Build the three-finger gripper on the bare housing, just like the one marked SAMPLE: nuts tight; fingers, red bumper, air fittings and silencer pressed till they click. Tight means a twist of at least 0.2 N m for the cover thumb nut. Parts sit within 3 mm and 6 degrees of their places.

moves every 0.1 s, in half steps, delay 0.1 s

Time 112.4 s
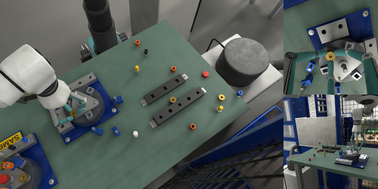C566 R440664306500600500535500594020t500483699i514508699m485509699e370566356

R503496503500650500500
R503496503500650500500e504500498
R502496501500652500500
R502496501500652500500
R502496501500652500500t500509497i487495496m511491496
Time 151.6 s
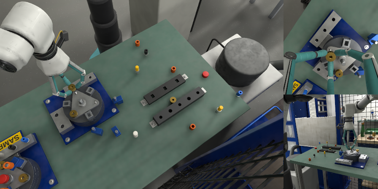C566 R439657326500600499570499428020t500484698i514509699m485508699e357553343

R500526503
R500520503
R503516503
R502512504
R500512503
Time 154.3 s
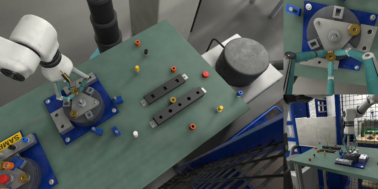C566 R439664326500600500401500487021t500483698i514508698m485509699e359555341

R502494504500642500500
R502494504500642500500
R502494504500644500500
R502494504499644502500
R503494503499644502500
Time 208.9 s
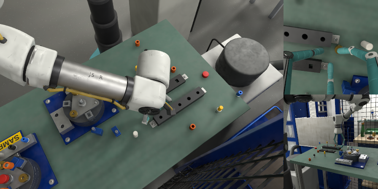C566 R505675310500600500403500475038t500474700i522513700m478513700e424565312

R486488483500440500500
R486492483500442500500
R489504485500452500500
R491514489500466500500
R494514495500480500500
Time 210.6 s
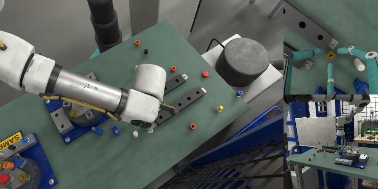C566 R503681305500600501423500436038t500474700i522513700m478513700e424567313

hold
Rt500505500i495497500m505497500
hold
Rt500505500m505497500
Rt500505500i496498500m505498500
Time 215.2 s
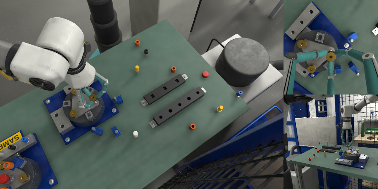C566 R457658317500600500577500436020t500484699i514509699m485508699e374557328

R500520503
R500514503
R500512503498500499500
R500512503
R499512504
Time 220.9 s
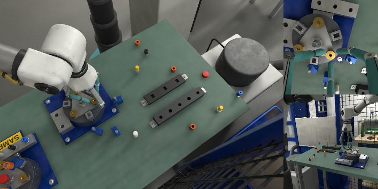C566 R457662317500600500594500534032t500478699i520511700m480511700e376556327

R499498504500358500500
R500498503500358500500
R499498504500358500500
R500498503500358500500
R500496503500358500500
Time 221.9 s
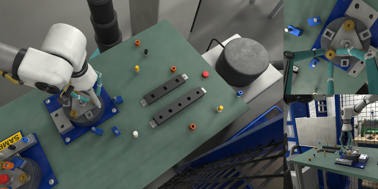C566 R457662318500600500435500576032t500478699i520511700m481511700e376555327

R500496503498358499500
R500498503498358499500
R499498504498358499500
R499498504500358500500
R500496503500358500500
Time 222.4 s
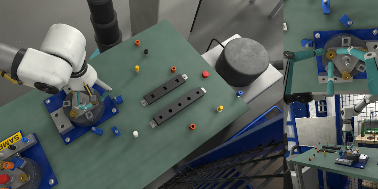C566 R457662317500600500401500489032t500478699i520511700m481511700e376554327

R500496503500356500500
R500498503500356500500
R500498503500356500500
R499498504500358500500
R500498503500358500500
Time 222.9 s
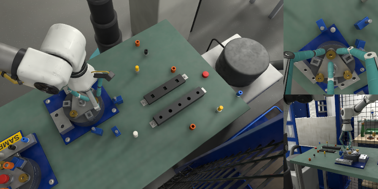C566 R457662317500600500454500411032t500478699i520511700m481511700e376554327

R500496503500358500500
R500496503500358500500
R499498504500356500500
R500498503500362500500
R499504504500384500500
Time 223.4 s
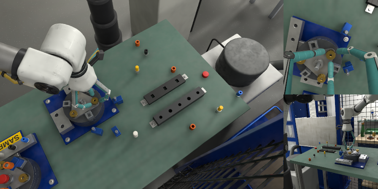C566 R458662317500600500548500412032t500478699i520511700m481511700e376553326

R500510503500414500500
R500510503500448500500
hold
hold
Rt500502500i497499500m503498500
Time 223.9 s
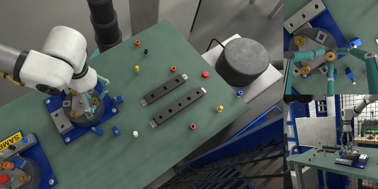C566 R458663317500600500588500453032t500478699i520511700m480511700e377554326

Rt500504500i495498500m505497500
Rt500504500i495498500
Rt500500501i499499500m501500500
Rt500503499i495497498m506497498
Rt500505498i493496497m508495497
Rt500504498i494496498m507496497
Re496510502
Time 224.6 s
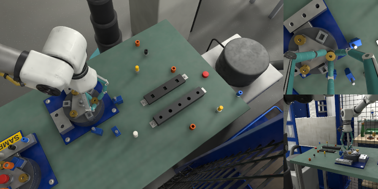C566 R457663317500600500589500454022t500482699i515509699m485509700e377554326

Rt500504499i494496498m508496497
Rt500505499i492495497m509495497e495514503
hold
hold
hold
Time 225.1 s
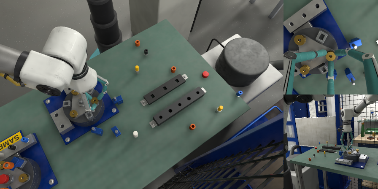C566 R457664317500600500589500453021t500482699i514508699m485509699e377555326

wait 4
R499496504
hold
hold
R499496504500544500500
R499496504500590500500
R499496504500630500500
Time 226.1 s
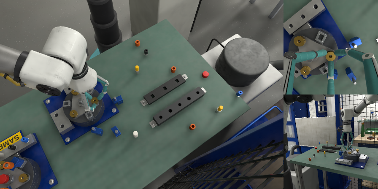C566 R457664317500600500584500445021t500483699i515508699m486509699e377555326

R499496504500644500500t500505498i490496496m510492496
R499496504500650500500t500507498i488496496m511491496
R499496504500650500500t500508498i486495496m512490495
R499496504500650500500t500507498
R499496504500650500500i486494495
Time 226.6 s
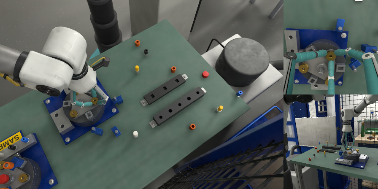C566 R457664317500600500501500400020t500484698i514508699m486510699e377554326

R499496504500650500500
R499496504500652500500i486495495m512490495
R499496504499652502500e496504502
R498496506499652502500
R499496507500650500500
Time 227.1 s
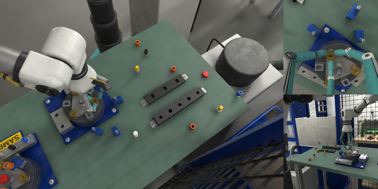C566 R457664317500600500414500448020t500483698i514508699m486509699e377554326

R500496506500650500500
R500496506500650500500
R500496506500650500500
R500496506500650500500
R500496506500650500500
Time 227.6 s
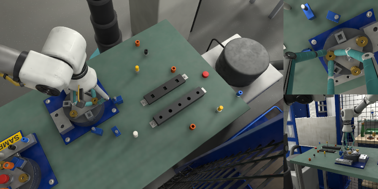C566 R457664317500600500411500547020t500483698i514508699m486509699e376554326

R500494506500652500500
R502494504500652500500
R502496504500652500500
R502496504500650500500
R500496503500650500500
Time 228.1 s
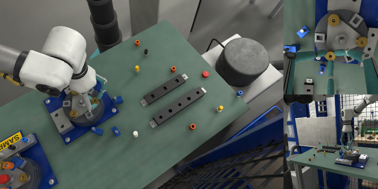C566 R457664317500600500495500600020t500482699i514508699m486508699e376554326

R500494503500650500500i486497495m512490495
R500494503500650500500
R500494503500650500500
R500496503500652500500
R500496503500644500500t500506498i491497497m510493496
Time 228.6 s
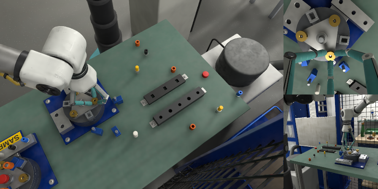C566 R457664317500600500583500556020t500483699i513509698m485508699e377554326

R499494504500606500500t500502499i497499499m503498499e494506500
Rt500499500i501500500m499500500
R499494504500524500500t500498500i501501500m499500500
Rt500498500i501501500m499500500
Rt500498500i502501500m499500500
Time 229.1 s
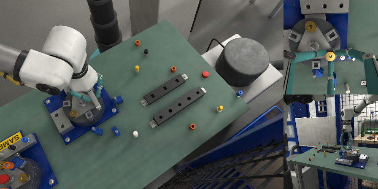C566 R457663318500600500600500503024t500481698i515509699m483509700e376555326

Rt500499500
Rm499500499
hold
R500496503
R500494503500498500500i501501500m499501500
R500490503500484500500t500499500i502501500
R500486503500464500500t500499501m499501501
R500486503500428500500t500498501i502501501
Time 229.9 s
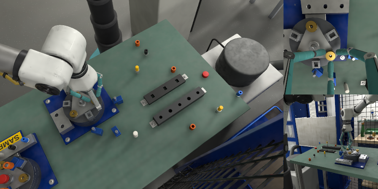C566 R457663317500600500600500507029t500479699i518511699m481510699e376555327

R499490504500396500500
R499494504500372500500
R499498504500362500500
R500498503500358500500
R500498503500358500500
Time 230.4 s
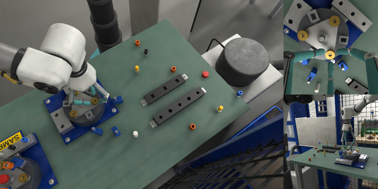C566 R457661318500600500569500572032t500477699i519512700m481511700e376554327

R500496503500358500500
R500498503498358499500
R499498502498358499500e493504502
R499498502498356499500
R500496503500356500500
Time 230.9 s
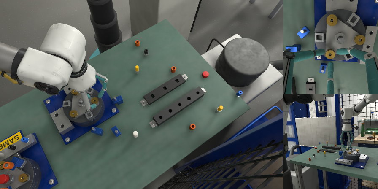C566 R457662317500600500479500598032t500477699i519512700m481511700e376554327

R499496504500356500500
R499498504500358500500
R500498503500358500500
R500498503500358500500
R500498503500358500500
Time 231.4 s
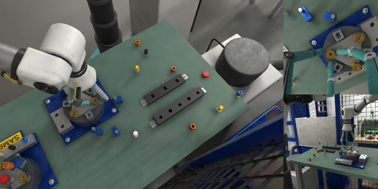C566 R457662317500600500407500537032t500477699i519512700m481511700e376554327

R500496503500358500500
R499496504500356500500
R499496504501356498500e493502502
R499498504501356498500
R500498503501358498500
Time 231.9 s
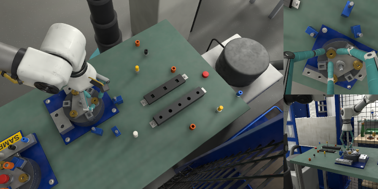C566 R457661318500600500418500443032t500477699i519512700m481511700e376554327

R500498503500358500500
R500498503500358500500
R500498503500356500500
R500498503500356500500
R500496503500358500500
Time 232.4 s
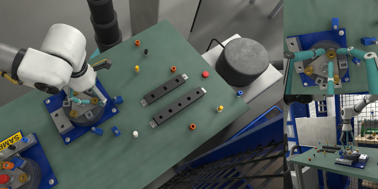C566 R457662318500600500502500400032t500477699i519512700m481511700e376554327

R500496503500358500500
R499498504500362500500
R499504504500384500500
R499510502500414500500
R500510503500448500500
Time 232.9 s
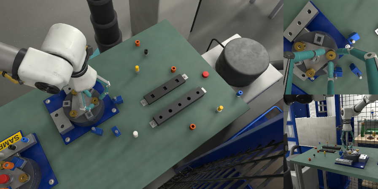C566 R457662318500600500580500440032t500477699i519512700m481511700e376554326

hold
hold
Rt500503500i497498500m503499500
Rt500505500i495497500m505498500
Rt500505500i495497500m505498500
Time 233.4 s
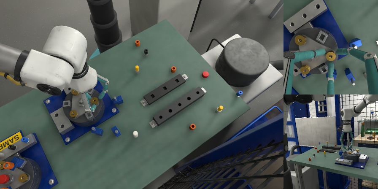C566 R457663317500600500589500454029t500479699i518511700m482510700e377554326

Ri497498499m504498499
Rt500505498i493495497m508495497
Rt500506497i491495496m510494496
hold
hold
Rt500505499
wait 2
R499496504500546500500
R499496504500592500500
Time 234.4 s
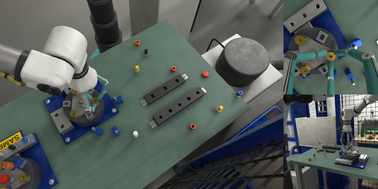C566 R457663317500600500588500453021t500483699i514508699m484509699e377554326

R499498504500630500500
R499496504500644500500
R499496504500648500500
R499496504500650500500t500506498i489495496m511492496
R499496504500650500500t500507498i487495496m512491495
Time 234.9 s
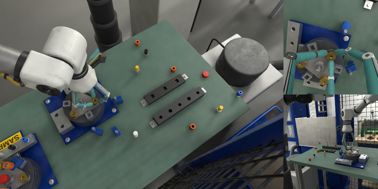C566 R457663317500600501521501402021t500484698i515508699m485510699e377554326

R499496504499650502500i486494496m512490495
R499496504499650502500i486494495
R499496504499650502500
R499496504500650500500
R499496504500652500500i485495495e493502502
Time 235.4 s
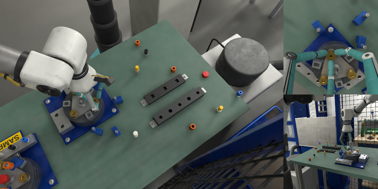C566 R457663317500600500427500431020t500484698i515508699m486509699e377553326

R499496504500652500500
R499496504499652502500
R498496506499650502500
R499496507499650502500
R500496506500650500500
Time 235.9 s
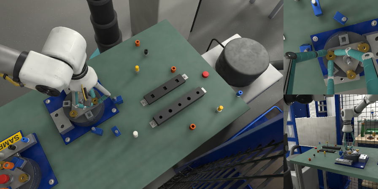C566 R457663317500600500404500528020t500483699i515508699m486508699e377554326

R500496506500650500500
R500496506500650500500t500509497i486496495m511493495
R500496506500650500500
R500496506500650500500
R500496506500652500500
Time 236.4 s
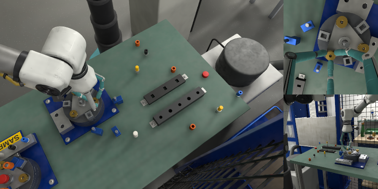C566 R457664317500600500474500597020t500483699i514508699m485508699e377553326

R500496506500652500500e497504500
R500496506500652500500
R502496504500650500500
R502496504500650500500
R500496503500650500500
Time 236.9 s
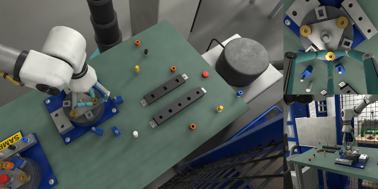C566 R457664317500600500570500572020t500483698i514508698m485508699e377554326

R500494503500644500500t500506498i491497497m510495497
R500494503500606500500t500502499i497499499m503498499
Rt500499500i501500500m499500500
Rt500498500i501501500m499500500
Rt500498500i501501500m498500500
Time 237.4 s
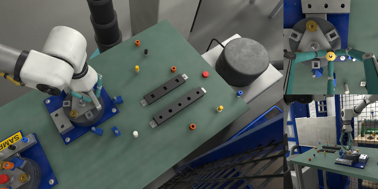C566 R457663317500600500600500504023t500482698i515508699m483509699e377554326

R499496504500502500500t500498500i501501500m498501500
Rt500499500
Rt500499500i502501500m499501500
Rt500498501i503501500m499501500
Ri502501501
R500496503500498500500i502501501
R500490503500484500500m500501500
R500486503500464500500
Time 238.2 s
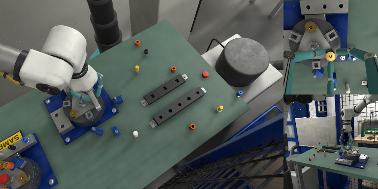C566 R457663318500600500600500503031t500478699i519511700m481510699e377554326

R500486503500428500500
R500490503500396500500
R500494503500372500500e493502502
R500496503500362500500
R499498504500358500500
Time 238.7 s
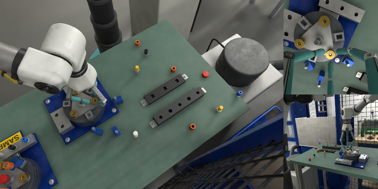C566 R457661317500600500587500550032t500478699i519511700m481511699e376553326

R499498504500358500500t500499500
R499498504500356500500
R500498503500356500500
R499498502500356500500
R500498503500358500500
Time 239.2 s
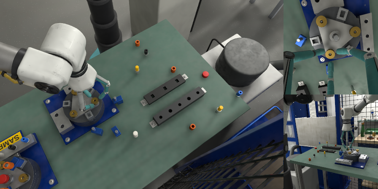C566 R457661318500600500507500600032t500477700i519511700m481511699e376553327

R500496503500358500500
R500496503500358500500
R499498504501358498500
R499498504501358498500e493502502
R500498503501358498500
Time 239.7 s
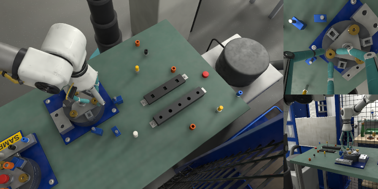C566 R457661318500600500421500562032t500477700i519511700m481511699e377553326

R500496503498356499500
R500498503498356499500
R500498503500356500500
R500496503500358500500
R500498503500358500500
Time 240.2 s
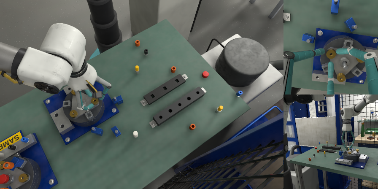C566 R457662317500600500405500469032t500477700i519511700m481511699e376553327

R499498504500358500500
R499498504501358498500
R500496503501356498500
R499496502500356500500
R499496502500356500500
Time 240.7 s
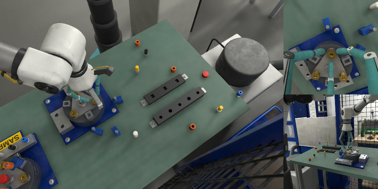C566 R457662318500600500472500404032t500477700i519511700m481511699e376553326

R500498503500358500500e497504500
R499498504500358500500
R500500503500362500500
R499504504500384500500
R500510503500414500500
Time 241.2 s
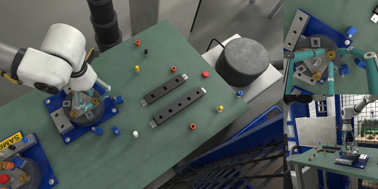C566 R457662317500600500564500423032t500477700i519511700m481511699e376553327

R500508503500448500500
hold
R499500504
Rt500503500i497499500m502499500
Rt500505500i495497500m504498500
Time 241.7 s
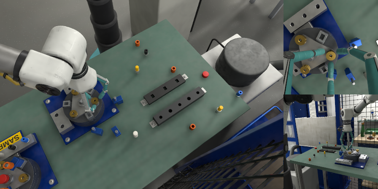C566 R457663317500600500589500454032t500477700i519511700m481511699e377553326

R500498503t500505500
Rt500502499i497499499
R500498503t500505498i493496497m507496497
Rt500508497i488493495m512493495
hold
Rt500507498
Rt500507498i489494496
hold
Rt500508498i488494496m511493496
Rm512493496
hold
R499498504500524500500i488493496
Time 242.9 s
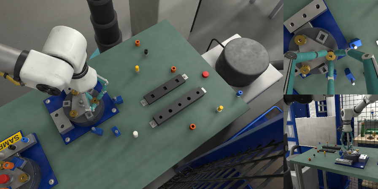C566 R457663317500600500589500454020t500484698i514508699m485509699e377554326

R499498504500568500500
R499498504500610500500
R499498504500636500500
R500498503500646500500
R499498504500650500500i486494495m511491496
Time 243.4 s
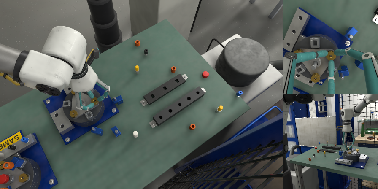C566 R457663317500600500550500413020t500485698i514507699m486510699e377553326

R499498504499650502500
R499498504499650502500e494504500
R499498504499650502500
R499498504500650500500
R499498504500652500500t500505498i488497496m507492497
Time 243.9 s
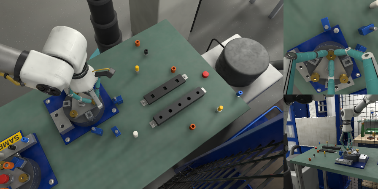C566 R458663317500600500452500412019t500485698i515507699m486510698e377554326

R499500504500652500500t500503499i490499497m504494498
R498500506500652500500
R498498506500650500500
R498498506500650500500
R499498507500650500500
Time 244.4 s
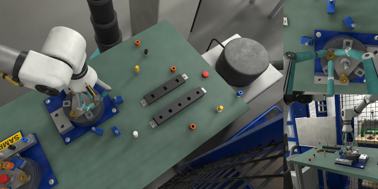C566 R457663317500600500400500497020t500484698i514508699m485509698e377553326

R500498506499650502500
R500498506499650502500
R500498506500650500500
R500498506500650500500i493498498m505496499e497504500
R500498506500652500500
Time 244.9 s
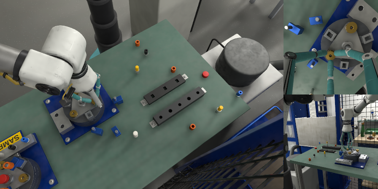C566 R457663317500600500446500584020t500483698i513508698m485508698e377553326

R500498506500652500500
R502500504500652500500
R502500504500650500500
R500500503500650500500i494497498
R500498503500650500500
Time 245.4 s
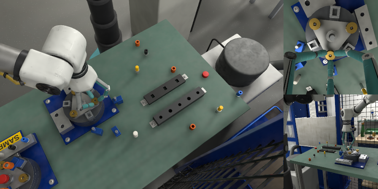C566 R457663317500600500545500590020t500483698i513508698m485508699e377554326

R500498503500650500500
R500498503500650500500
R500498503500626500500t500503499i498499499m503498499
R500498503500582500500t500499500i501500500m500499500e496504502
R497498503500542500500i501501500m499500500
